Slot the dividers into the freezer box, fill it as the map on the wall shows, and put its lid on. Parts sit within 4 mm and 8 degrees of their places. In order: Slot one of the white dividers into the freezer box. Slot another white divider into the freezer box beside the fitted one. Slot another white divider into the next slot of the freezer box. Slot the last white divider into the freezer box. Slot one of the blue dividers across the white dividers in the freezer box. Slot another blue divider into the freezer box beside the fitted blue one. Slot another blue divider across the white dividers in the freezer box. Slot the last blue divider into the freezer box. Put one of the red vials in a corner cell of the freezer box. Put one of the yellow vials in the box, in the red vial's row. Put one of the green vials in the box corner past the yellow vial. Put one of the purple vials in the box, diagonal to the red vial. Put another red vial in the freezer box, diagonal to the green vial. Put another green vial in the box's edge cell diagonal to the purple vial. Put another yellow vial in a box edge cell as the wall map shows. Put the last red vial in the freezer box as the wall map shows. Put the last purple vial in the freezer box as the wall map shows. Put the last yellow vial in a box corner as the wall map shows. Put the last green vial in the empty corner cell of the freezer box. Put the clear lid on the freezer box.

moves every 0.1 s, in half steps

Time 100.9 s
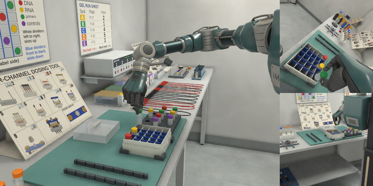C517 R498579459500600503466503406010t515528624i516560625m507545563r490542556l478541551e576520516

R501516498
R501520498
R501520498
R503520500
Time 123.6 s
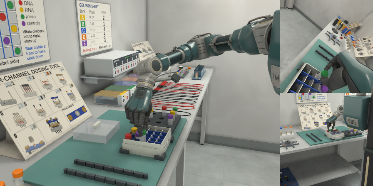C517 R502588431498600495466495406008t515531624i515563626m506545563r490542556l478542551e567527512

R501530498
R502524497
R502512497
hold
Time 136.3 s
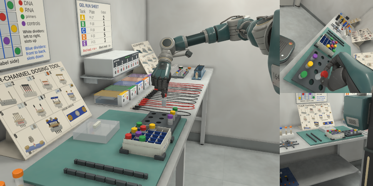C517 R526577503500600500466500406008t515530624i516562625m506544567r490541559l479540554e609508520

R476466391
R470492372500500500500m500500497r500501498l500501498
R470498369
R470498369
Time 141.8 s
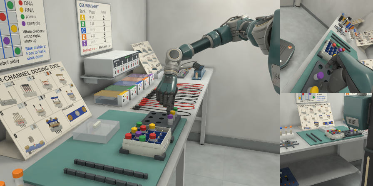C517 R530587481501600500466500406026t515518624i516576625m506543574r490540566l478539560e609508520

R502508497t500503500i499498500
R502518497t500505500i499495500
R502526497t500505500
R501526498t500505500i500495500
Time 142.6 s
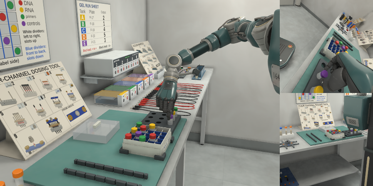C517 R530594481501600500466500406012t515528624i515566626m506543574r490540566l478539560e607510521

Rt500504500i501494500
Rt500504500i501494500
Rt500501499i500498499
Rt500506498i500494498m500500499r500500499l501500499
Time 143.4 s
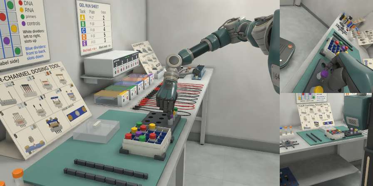C517 R530593481501600500466500406008t515530624i516562625m507544572r490540563l479539557e607510521

R501450496m500500497
R499422492m500500497r500500497
R494406481499500502500m500500497r500500497l500500498e523492499
R479422450
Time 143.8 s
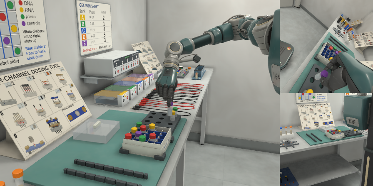C517 R529577478500600500466500406008t515530624i516562626m507544567r491540559l479540554e610508520

R465452420m500500497r500501498l500500498
R453482398
R450496396t502512497m500500497l500501499
R453508401499500502500m500501498r499501499l500501499
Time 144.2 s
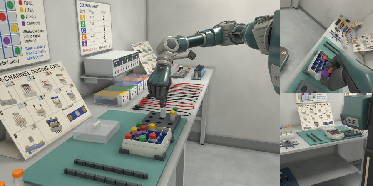C517 R520574459500600500466500406008t515530624i516562626m507544564r491541557l479540552e598514521

R461516412
R474526434
R485530459500500503500m500500499r500501499l500501499
R494520481
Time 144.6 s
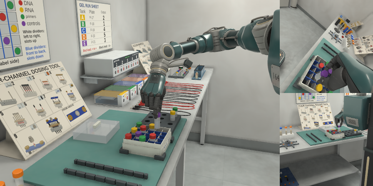C517 R514579447499600500466500406008t516530624i516562626m507545563r490542556l478541551e586521519

hold
hold
hold
R501510498
R503520500498500499500
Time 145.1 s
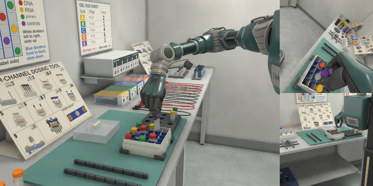C517 R514580447498600500466499406008t516530624i516562626m507545563r490542556l478542551e585521518

R503526500
R503524500
R501530498
R502536497
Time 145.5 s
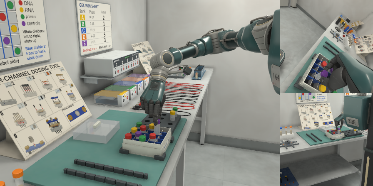C517 R514586447499600499466499406008t516530624i516562626m507545563r490542556l478542551e585523518

R502536497e494504498
R501530498
R501516498
R502506497
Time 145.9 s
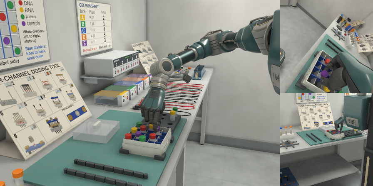C517 R514592447499600499466499406008t516530624i516562626m507545563r490542556l478542551e584524518

hold
hold
R501500498t501506499i501494499
R501502498t500499500i500499500
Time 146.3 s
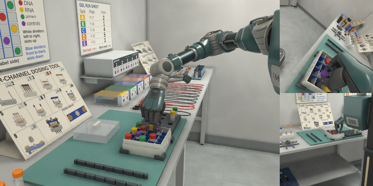C517 R514592447499600499466499406009t516530624i516563626m507545563r490542556l478542551e584524518

Ri500501500
Rt500498500i500501500
Rt500498500i500502500
Rt500498500i500503500
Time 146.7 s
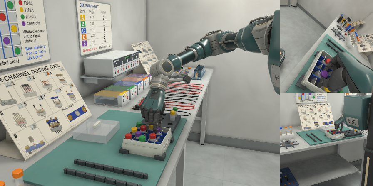C517 R514592447499600499466499406012t515527625i516565626m507545563r490542556l478542551e584524518

Rt500495500i500507500m500499504r500500503l500499503
Rt500496500m500498507r500499503
Ri499504499m500499509r500498507l501498506
Ri499501499r500499505l500499504
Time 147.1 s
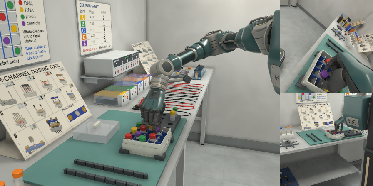C517 R514592447499600499466499406018t515523625i515571626m507543570r490540561l478540555e584524518

R502494497t500499500m499501504l500500503
R503474500t500495500i500504500r500500502l500500502
R505454506i500504500m500500502r500500502
R520448534r500500502
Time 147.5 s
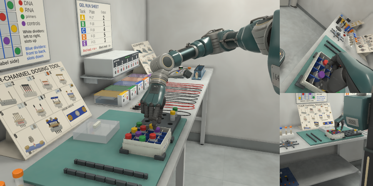C517 R514588448499600499466499406024t515520625i515574625m506544573r490540564l478540558e585522518

R535456568501500498500m500500501r500500502l501500501
R546474593
R550490601
R550498604l500499501
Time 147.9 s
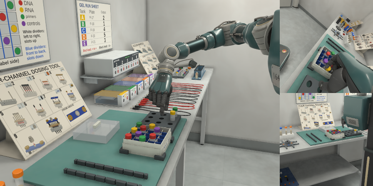C517 R524582468499600499466499406026t515519624i515575625m506543574r490540566l479540559e600514521

R549500605501500498500
R548506600
R544512589
R532522565
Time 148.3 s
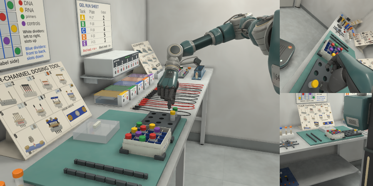C517 R533583488500600499466499406026t515518624i515575625m506543574r490540566l479539560e612506520

R520526540
R510518517503500500500
hold
hold
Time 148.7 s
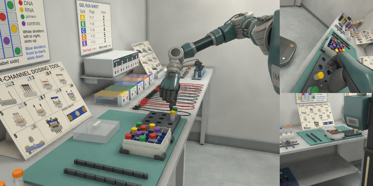C517 R534587492500600500466500406026t515518624i515575625m506543574r490540566l479539560e613505520

hold
hold
R500508497t500503500i500498500
R501518496t500505500i500496500
R501526496t500505500i500496500
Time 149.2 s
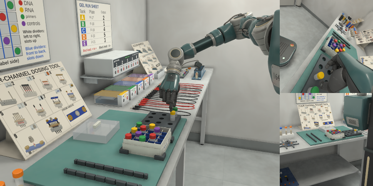C517 R534588491500600500466500406023t515521625i515574625m506543574r490540566l479539560e613506520

R501526498t500505500i500496500
R501522498t500504500i500496500
R501514498t500504500i500496500
R501506498500500500500t500504500i500496500
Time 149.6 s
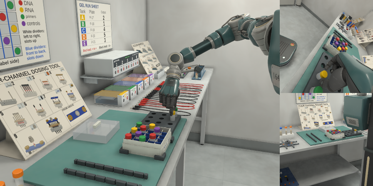C517 R534593491500600500466500406016t515525625i515570625m506543574r490540566l479539560e611507520

Rt500505500i500495500
Rt500505500i500495500
Rt500504500i500495500
Rt500501500i500499500
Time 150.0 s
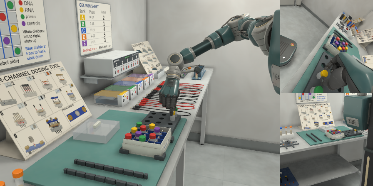C517 R534593491500600500466500406009t515530625i515565626m506543574r490540566l479539560e611507520

Rt500505499i500496499r500500499l500500499
Rt500509497i501492497m500500497r500500497l501501498
Rt501512496i502489496l501500497
R502494497m500500497r500500497l501501497
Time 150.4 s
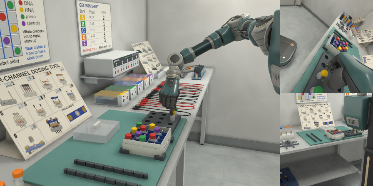C517 R534593491500600500466500406007t515532624i516564625m506544572r490540563l479539557e611507520

R502472497i501489497m500500497r500500497
R501444496t501511497m500500497r500500497l500500498
R498416489m500500497r500500497l500500498
R493404472499500502500e522496497
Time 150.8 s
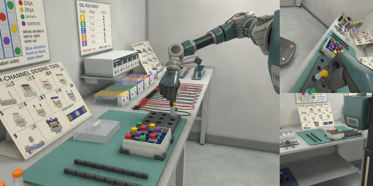C517 R534583491500600500466500406007t515532624i515564625m506544569r490540560l479539555e614505520

R482424437m500500497r500501497l500501498e500510500
R471460404e472516504
R464488384498498499500m500500497l500501498
R462496380497498500500m500500497r499501498l500501498
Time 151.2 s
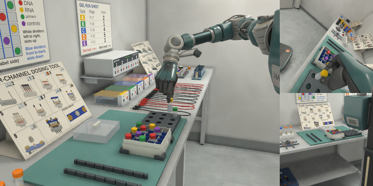C517 R528573471500600499467499406007t515532624i515564625m506544565r490541558l479541552e610508520

R461498377
R463498378
R465500378499500502500m500501499r500502499
R464500380498502503500
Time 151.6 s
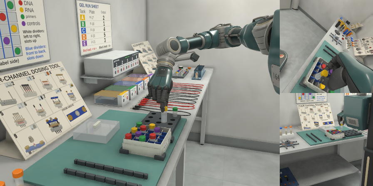C517 R520573446499600499467499406007t515532624i515564625m506544563r490542556l478541551e592517520

R465506385e405540480
R469514398
R478526425499500502500
R490532453
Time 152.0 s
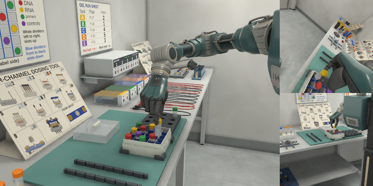C517 R514576429498600498466498406007t515532624i515564625m506545563r490543556l478541551e574525515

R498522479
hold
hold
hold
R501508498500498497500
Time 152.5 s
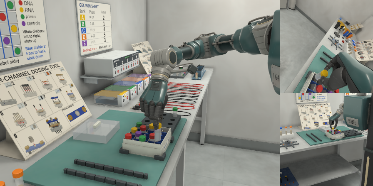C517 R514579427498600498466497406007t515532624i515564625m506545563r490543556l478541551e572527514

R500516500502498494500
R500522500
R501520498
R502520497
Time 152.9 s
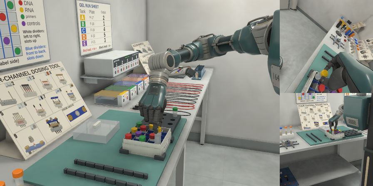C517 R514583427501600498467499406007t515532624i515564625m506545563r490543556l478541551e571529513

R502522497500500500500
R501528498
R501532498
R501530498
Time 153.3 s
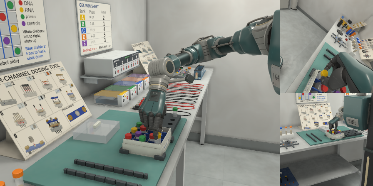C517 R514588427501600498467499406007t515532624i515564625m506545563r490543556l478541551e571531513

R502524497
R502512497
hold
hold
R501500498t501508498i501492498
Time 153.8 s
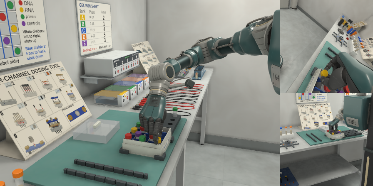C517 R514592427501600498467499406007t515532624i515564625m506545563r490543556l478541551e571532512

R501502498t500503499i500497499
Rt500499500i500501500
Rt500499500i500501500
Rt500498500i500502500
Rt500498500i500502500
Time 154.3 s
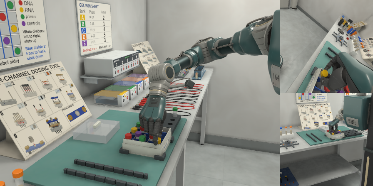C517 R514592427501600498467499406010t515530624i515566625m506545563r490543556l478541551e571532512

Rt500494500i500505500m500500502r500499501l500499501
Ri500504500m500499506r500499502l501498503
Rm500498507r500498506l501498505
R501496498t500497500i500501500m500499507r500499504l500499503
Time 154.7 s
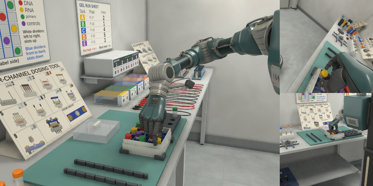C517 R514592427501600498467499406017t515524624i515570625m506543568r490542558l479539554e571532512

R503472500t500494500i500505500m500500506r500499507l500500502
R507450508l500500502
R516446542
R530460581
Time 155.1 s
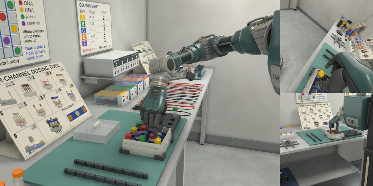C517 R515585430501600498467499406025t515519624i515575625m506543574r490541565l478539557e574528514

R538478607m500500501l500500502
R542492615
R541498617503502500500
R541500617l501500501
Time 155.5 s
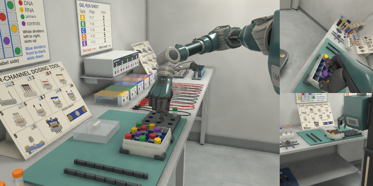C517 R522582451501600498467498406026t515518624i515575625m506543574r490541565l478539559e595517520

R541500617
R540500618
R540500618r500500501
R541500617502500501500e552470493
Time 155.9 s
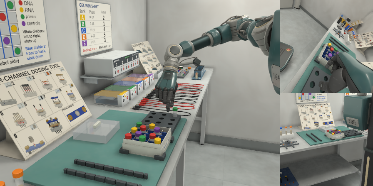C517 R530582478501600499466499406026t515518624i515575625m506543574r490541566l479539559e610507520

R540504611
R537510602
R529522576503500500500
R517528547
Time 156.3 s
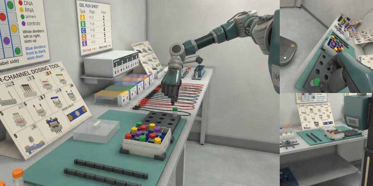C517 R537584499500600499466499406026t515518624i515575625m506543574r490541566l479539559e616504519

R507520520
hold
hold
hold
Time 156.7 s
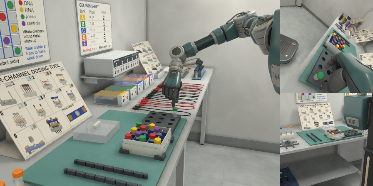C517 R538587502500600500466500406026t515518624i515575625m506543574r490541566l479539559e616504519

hold
R501508498t500503500i500498500
R501516496t500505500i500496500
R501524496i500496500
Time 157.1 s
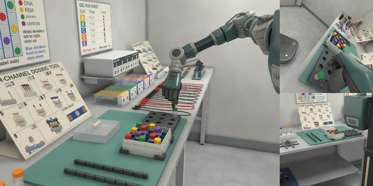C517 R538589502500600500466500406021t515521624i515573625m506543574r490541566l479539559e615504519

R502526497t500504500i500496500
R501522498t500504500i500496500
R501512498i500496500
Rt500504500i500496500
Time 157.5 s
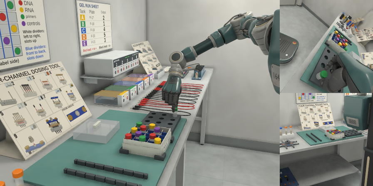C517 R538593502500600500466500406016t515525624i515569625m506543574r490541566l479539559e614506520

Rt500504500i500496500
R501500498t500504500i500496500
Rt500504500i500496500
Rt500504500i500495500
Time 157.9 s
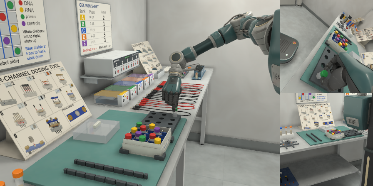C517 R538593502500600500466500406010t515529624i515565625m506543574r490541566l479539559e613506520

Rt500499500i500499500
Rt500504499i500496499m500500499r500500499
Rt501509497i501492497m500500497r500500497l500500498
R502494497t501511497i501491497
